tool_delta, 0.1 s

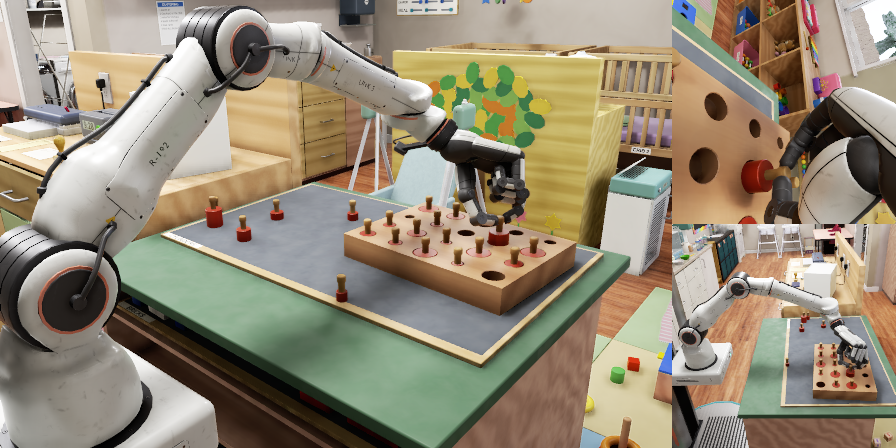R 303 397 1027, 23 87 -42, 94 -10 32, 2, tips 24 49 154, 26 80 156, 10 64 89, -15 61 79, -31 60 72. Base. Camera 494, -1 35 94, 100 3 0

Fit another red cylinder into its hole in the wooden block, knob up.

R505499508500500500498t500507497i501493497m500500500r500500500l501500500 B500500500
